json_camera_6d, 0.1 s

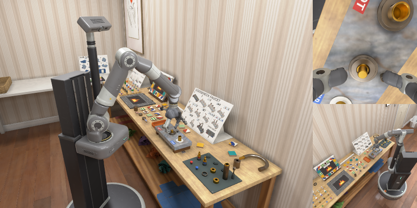R 111 179 1472, 0 92 39, 64 -30 70, 53, tips 0 -39 162, 30 123 158, 0 37 164, -30 123 158. Base. Camera 822, -1 -92 -39
{"arm": {"position": [0.111, 0.179, 1.472], "rotation": [-0.765, -0.252, 0.593, 0.644, -0.302, 0.703], "gripper": 0.053, "thumb": [0.000, -0.039, 0.162], "index": [0.030, 0.123, 0.158], "middle": [0.000, 0.037, 0.164], "ring": [-0.030, 0.123, 0.158]}, "base": [0.000, 0.000, 0.000]}

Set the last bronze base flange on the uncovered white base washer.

{"arm": {"position": [0.111, 0.150, 1.460], "rotation": [-0.764, -0.252, 0.593, 0.645, -0.301, 0.703], "gripper": 0.053, "thumb": [0.000, -0.039, 0.162], "index": [0.030, 0.125, 0.157], "middle": [0.000, 0.037, 0.164], "ring": [-0.030, 0.124, 0.157]}, "base": [0.000, 0.000, 0.000]}
